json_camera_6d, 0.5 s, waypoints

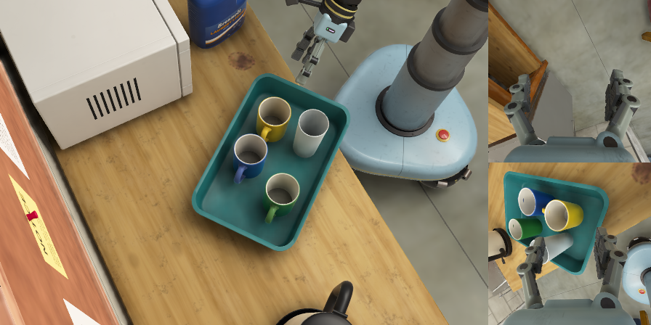R 119 -194 1251, -42 67 61, 10 -63 77, 73. L 744 86 1200, -5 36 93, 99 13 0, 104. Camera 2028, 5 -36 -93
{"right": {"position": [0.119, -0.194, 1.251], "rotation": [-0.904, -0.379, -0.200, 0.096, -0.635, 0.767], "gripper": 0.073}, "left": {"position": [0.744, 0.086, 1.200], "rotation": [0.124, -0.925, 0.360, 0.991, 0.134, 0.003], "gripper": 0.104}}

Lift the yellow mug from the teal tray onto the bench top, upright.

{"right": {"position": [0.109, -0.192, 1.269], "rotation": [-0.723, 0.022, -0.690, -0.554, -0.614, 0.562], "gripper": 0.073}, "left": {"position": [0.744, 0.086, 1.200], "rotation": [0.124, -0.924, 0.360, 0.991, 0.134, 0.002], "gripper": 0.104}}
